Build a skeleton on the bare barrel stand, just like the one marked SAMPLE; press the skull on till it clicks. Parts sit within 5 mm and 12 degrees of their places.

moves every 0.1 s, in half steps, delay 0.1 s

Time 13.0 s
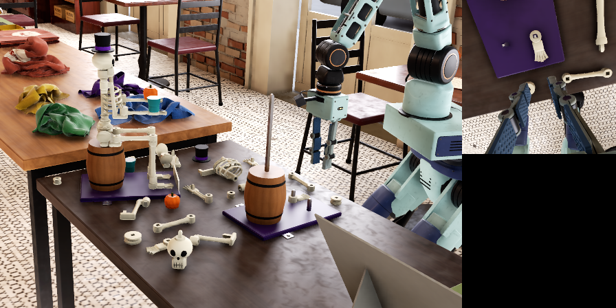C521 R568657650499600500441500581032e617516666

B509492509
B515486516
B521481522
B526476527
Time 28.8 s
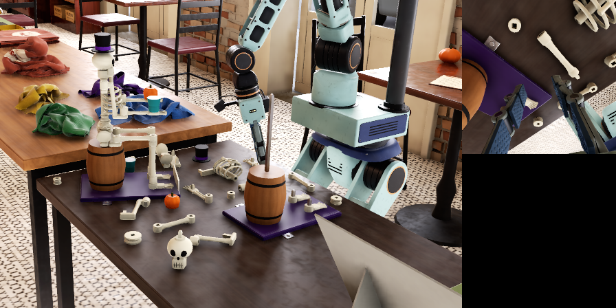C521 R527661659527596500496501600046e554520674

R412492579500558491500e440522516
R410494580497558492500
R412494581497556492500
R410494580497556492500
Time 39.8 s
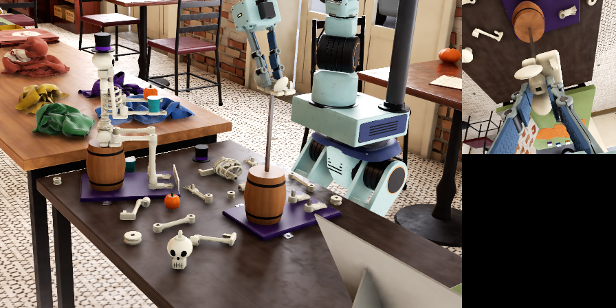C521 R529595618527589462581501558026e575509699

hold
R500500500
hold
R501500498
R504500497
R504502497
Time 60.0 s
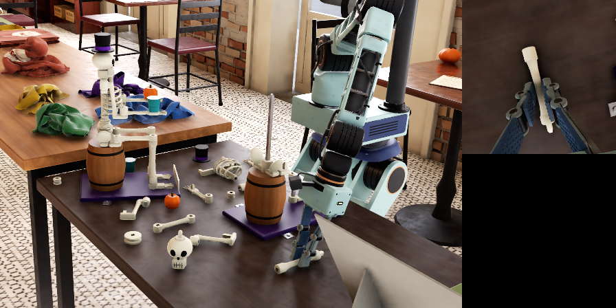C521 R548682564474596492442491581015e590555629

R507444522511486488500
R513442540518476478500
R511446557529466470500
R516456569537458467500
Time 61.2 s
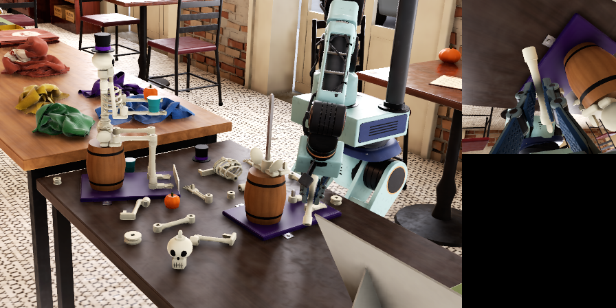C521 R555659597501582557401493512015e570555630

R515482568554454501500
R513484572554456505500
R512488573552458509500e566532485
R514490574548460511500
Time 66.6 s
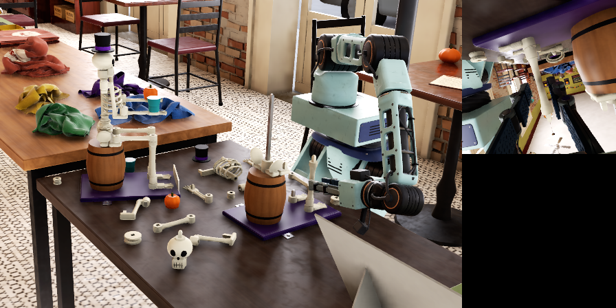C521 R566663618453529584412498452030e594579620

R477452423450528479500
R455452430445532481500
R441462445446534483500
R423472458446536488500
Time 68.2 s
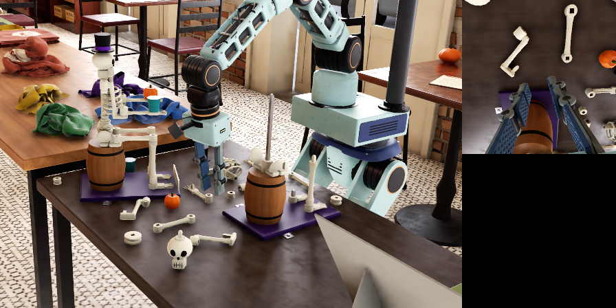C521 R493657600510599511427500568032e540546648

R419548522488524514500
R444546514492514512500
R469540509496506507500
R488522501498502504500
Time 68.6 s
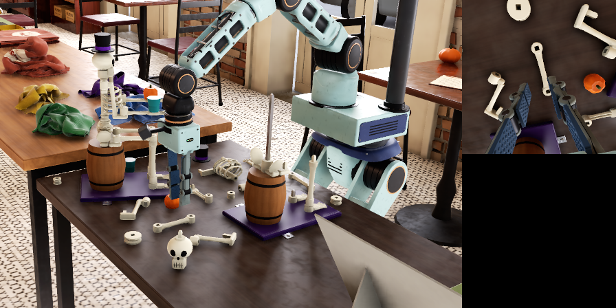C521 R476667605502600501441500581032e533550651

R498508499
hold
hold
R500520500499498502500
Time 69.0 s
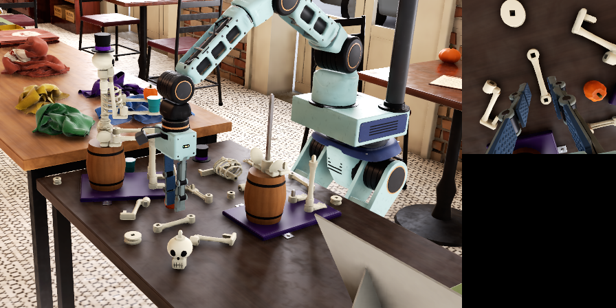C521 R474670605500600500442500581032e532551650

R499540502
R499548502
R499546502
R499536502
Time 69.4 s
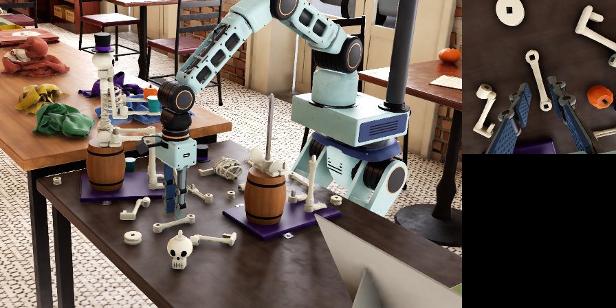C521 R474677605500600500441500581032e530555649

R499526502
R500512500
hold
R500500500
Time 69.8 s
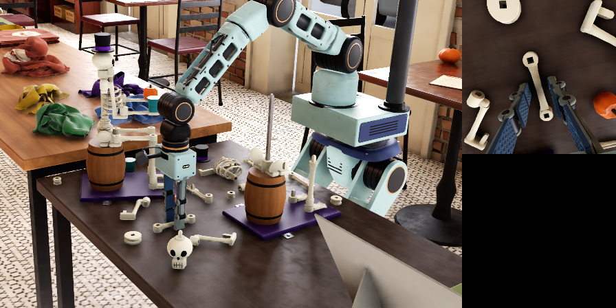C521 R474683606500600500441500581032e529558648

R500500500499500502479
hold
R500500500500500500500
hold
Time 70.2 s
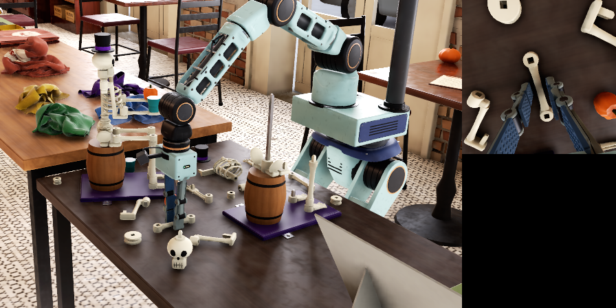C521 R474683606499600499441500581020e529558648

hold
hold
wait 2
R500480500
R505458498
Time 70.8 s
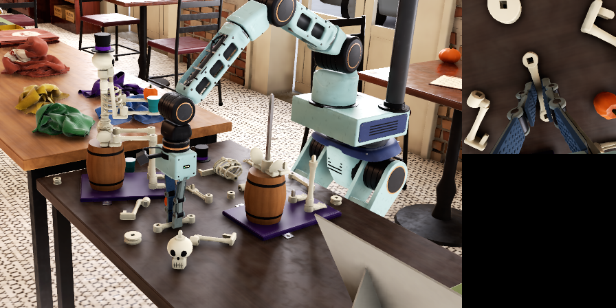C521 R474683606499600499441500581012e529558648

R519434494
R537422490e545446505
R557416480
R576418474
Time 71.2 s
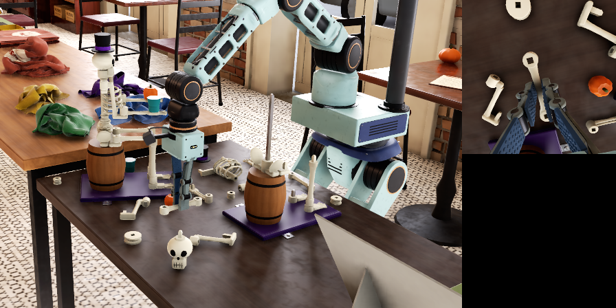C521 R479668604499600499441500581012e535549650

R586420472
R588424473
R590430474
R592430473
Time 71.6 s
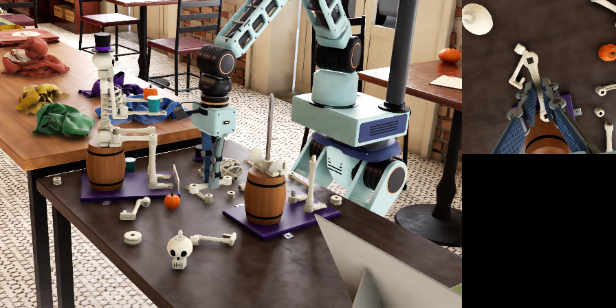C521 R498651598499600499441500581012e549536652

R594432479
R595434481
R596436488
R598438494502502501500
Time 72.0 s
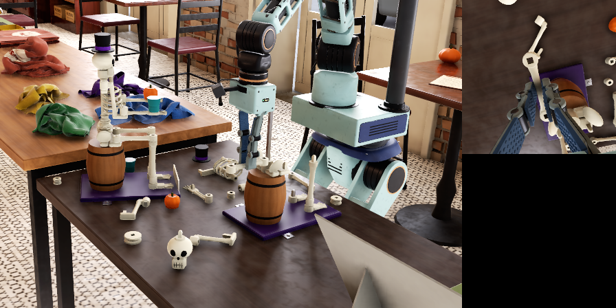C521 R519636594498600499441500581012e562526658

R602442507
R600452524
R590472553
R574494579
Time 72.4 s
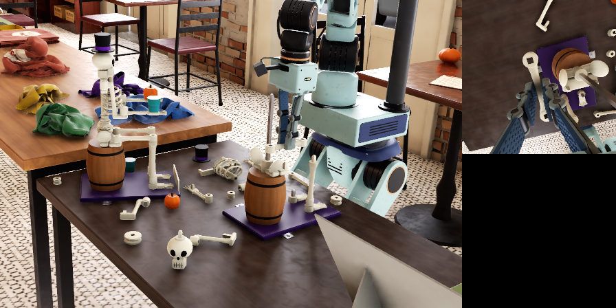C521 R540625597497600499442499581012e573518668

R550518591
R528534591
R511546575
R499546555
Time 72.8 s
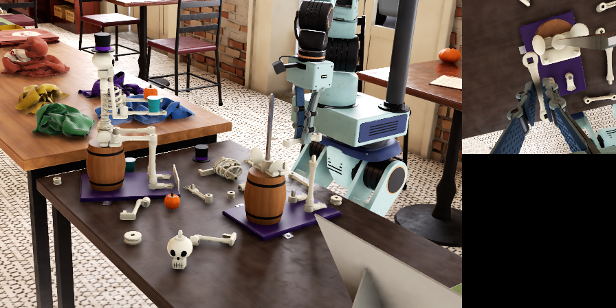C521 R550630616498600499442500581012e578511684

R492540534
R490528515
R493516505
hold
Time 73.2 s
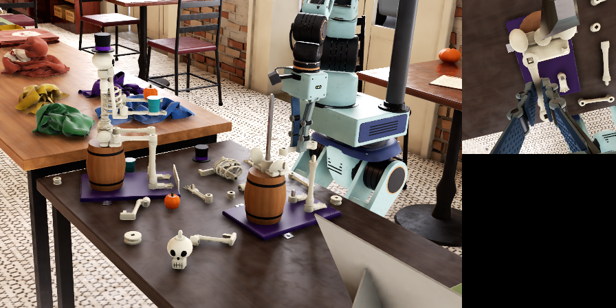C521 R548637622498600499442499581012e577511685

R500500500
hold
R501500498
R504500497
R509502496498500499500
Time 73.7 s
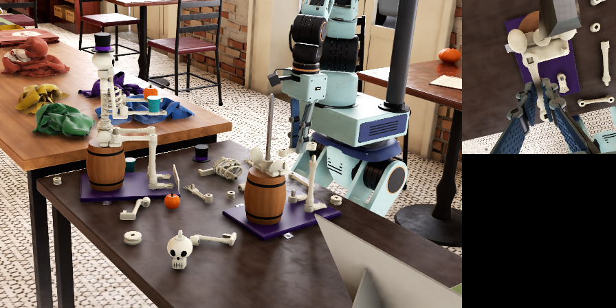C521 R548638622498600500442499581012e577511684

R509506496
R506508496
R504510497
R503512499
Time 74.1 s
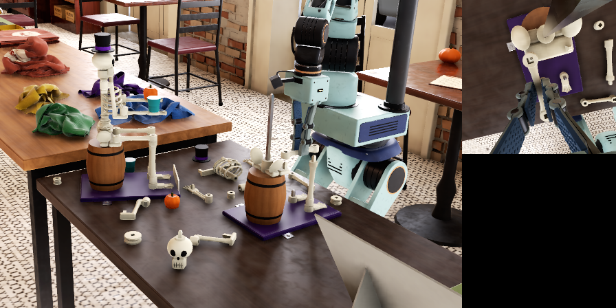C521 R550639621499600499442500581012e577511683

R502510501
R500508500
R500508500
R500508500
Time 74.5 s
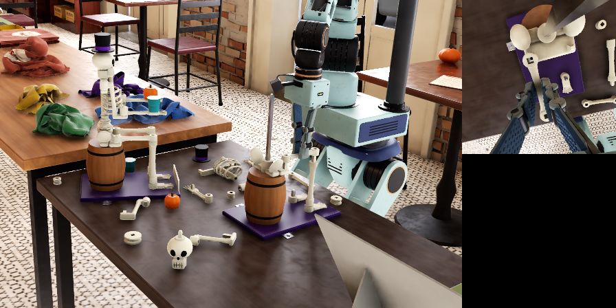C521 R550641621499600499442500581012e577512682

R500506500
R500506500
R500506500
R500508500
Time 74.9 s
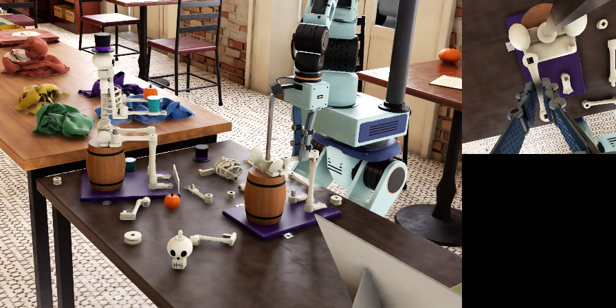C521 R550643621499600499442500581012e577512681

R500508500
R500508500
R500508500
R500508500
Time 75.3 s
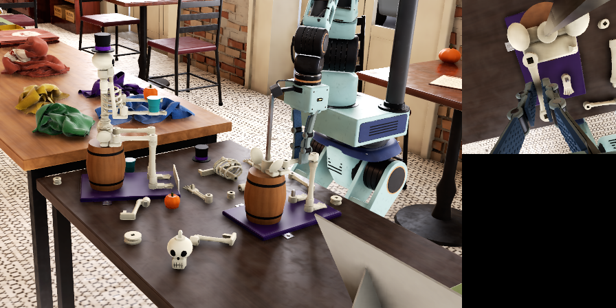C521 R550644621499600499442500581012e576513680

R500508500
R498508499
hold
R500504500
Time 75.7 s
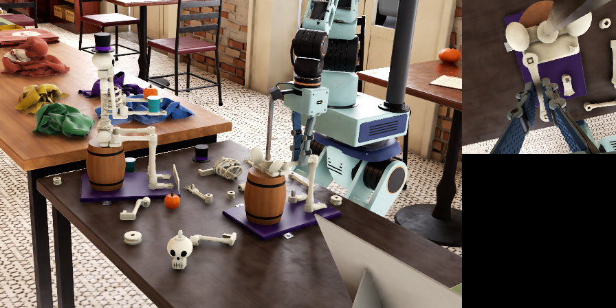C521 R550646621499600499442500581012e576513678

hold
R500500500
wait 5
R500500500500500500510
hold
hold
hold
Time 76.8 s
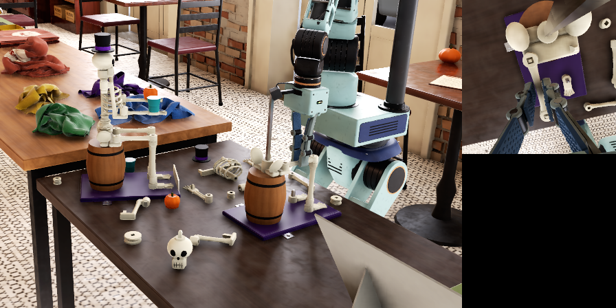C521 R550646621499600499442500581019e576513678

hold
hold
R500480500
R496458503500496500506
R491446509501490498500
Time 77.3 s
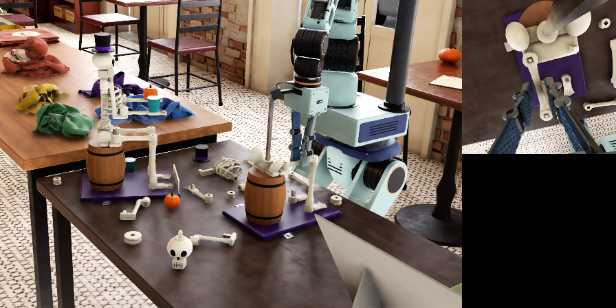C521 R550644621499600499442500581023e576513680

R481446515502482496524
R459450528503472495500
R438456542505462494524
R421466549507452495500
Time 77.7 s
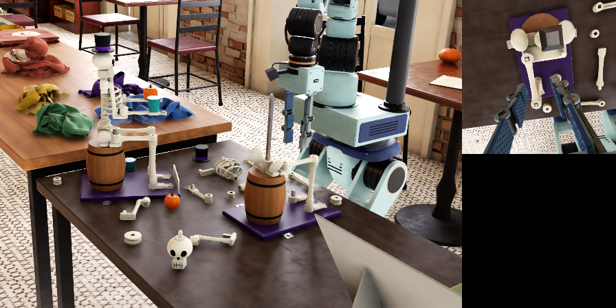C521 R545633625501600500431501573046e576510688

R415478548509446496500
R407488542512442495500
R401498530513438496500
R401508512513436497500
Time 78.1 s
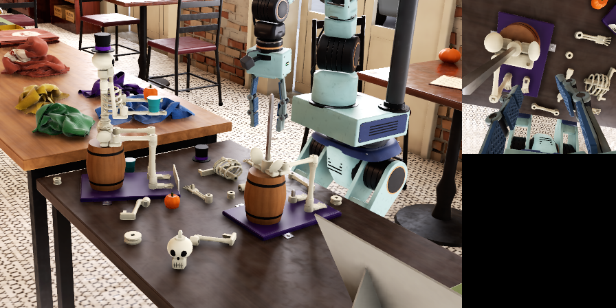C521 R526627635504600507409501540058e572511688

R403516497513432500500
R407526479513432502500
R416532466512434504500
R422536455512432506500
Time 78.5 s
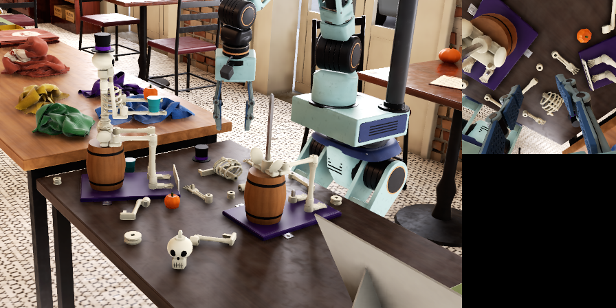C521 R505630635500598518400501493058e561517675

R431538447512432508500
R437540439511432510500
R441542436509434509500e481540450
R441544431508432511500
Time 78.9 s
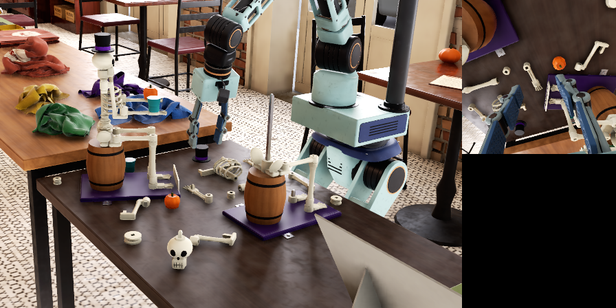C521 R490638625486596524416501446058e552526663

R443548428507432513500
R443550423504432513500
R441554418502432514500
R440558415500434513500
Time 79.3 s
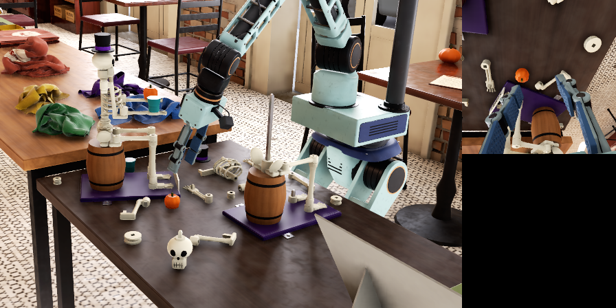C521 R477648610468593518453501412058e547536653

R443562414500438513500
R446564421498448513500
R452562431497458510500
R462552451497474505500
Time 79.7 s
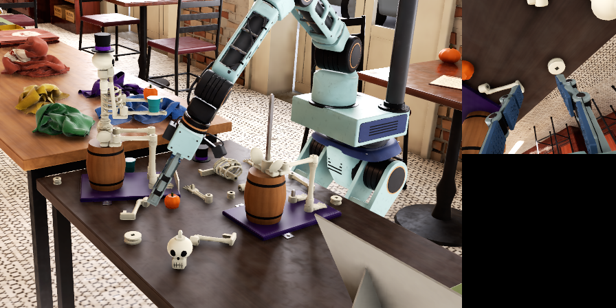C521 R464661593456590503496501400058e540548646

R475540469496486503500
R488522485496494503500
hold
hold
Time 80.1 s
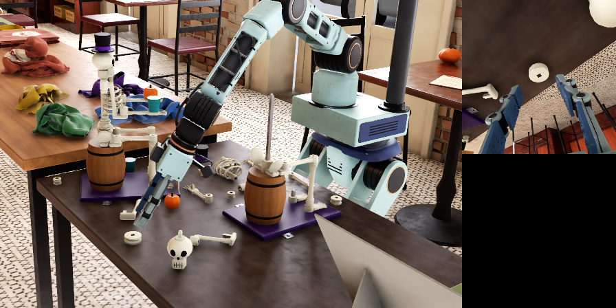C521 R457670586453588496508500400058e535557644

hold
R495520497
R486538497
R480546499
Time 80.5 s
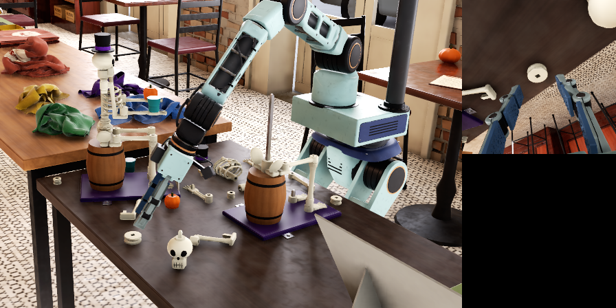C521 R457671585453588496509500400058e535558643

R479542496500498500500
R486532497
R489522499
R493510501
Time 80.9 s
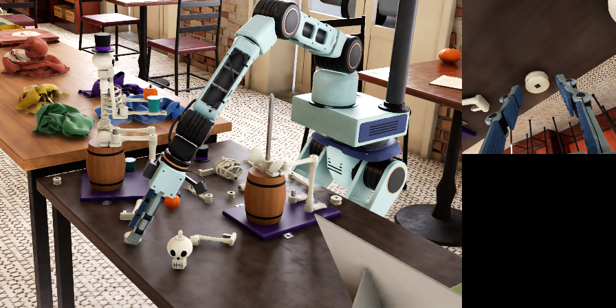C521 R453680585453588496509500400058e531566642

hold
hold
R500500500500500500460
R500500500500500500460
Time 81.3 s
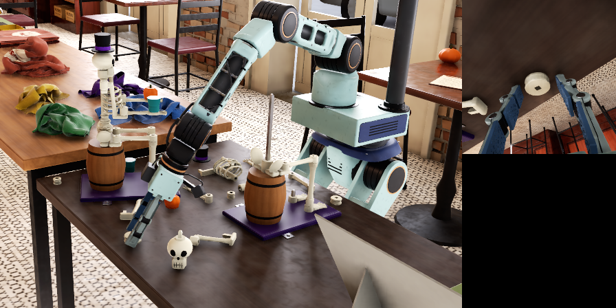C521 R452682585453588495509500400058e531567641

R500500500500500500460
R500500500500500500460
R500500500500500500490
R500500500500500500490
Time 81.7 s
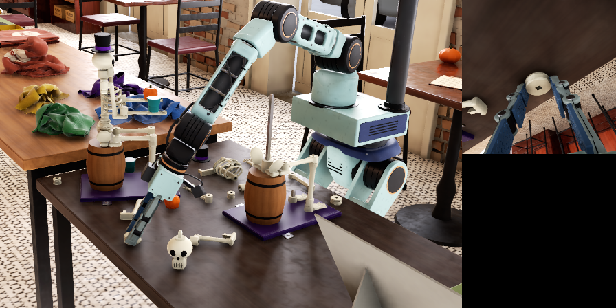C521 R452682585453588495509500400039e531567641

R500500500500500500490
hold
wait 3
R502478501
R505454503500502500500
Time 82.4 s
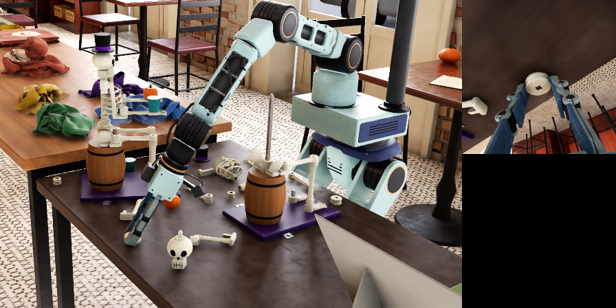C521 R452682585453588495509500400039e531567641

R520426510500510500500
R537414519500520500500
R557404529500530500500e556424509
R568404535501536498500e564426510
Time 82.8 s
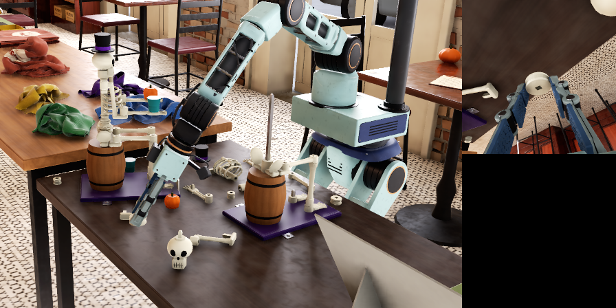C521 R456668587453588498502499400039e536556644

R575406538501540498500
R577410539503544499500
R581410539503550499500
R581412539501552498500
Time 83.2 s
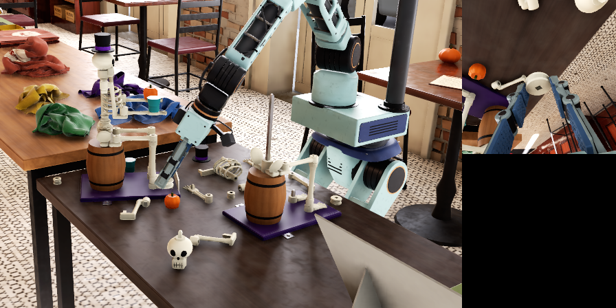C521 R472647595454588511474498404039e550540648

R582410542501552498500
R582410542503552499500
R586412542503554499500
R586414542503552499500
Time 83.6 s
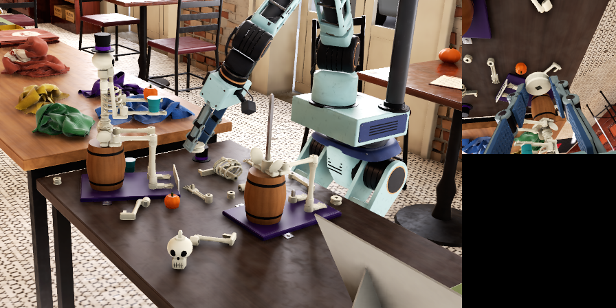C521 R489628604461588526440497420039e560530653

R584416543504548497500
R586416542502546496500
R586420542501542498500
R580428541503536499500
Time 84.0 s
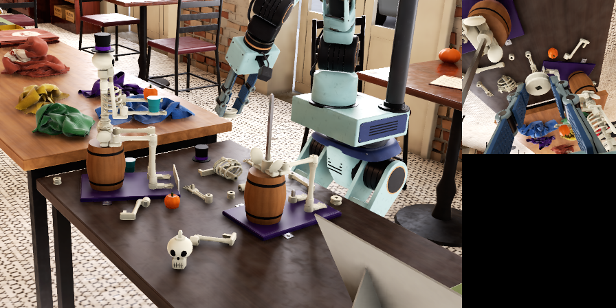C521 R507610613473589538416498446039e568523661

R572440535503528499500
R563454530503520499500
R547478522504512497500
R530496515
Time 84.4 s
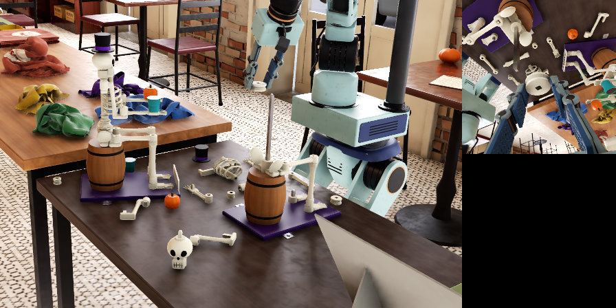C521 R523596621481589542407497464039e573517669

R517502506501504498500
R505500503500502500500
hold
R500502500
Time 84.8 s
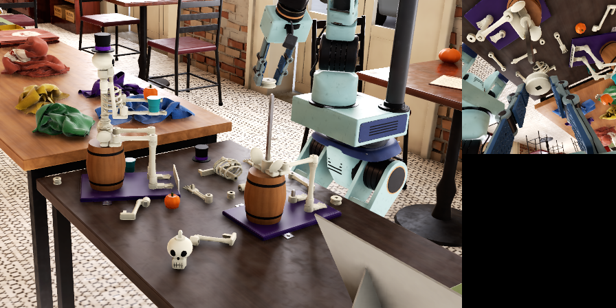C521 R527596623483588544406499467039e574516671

R502500496
R507502481
R512504463
R512508463
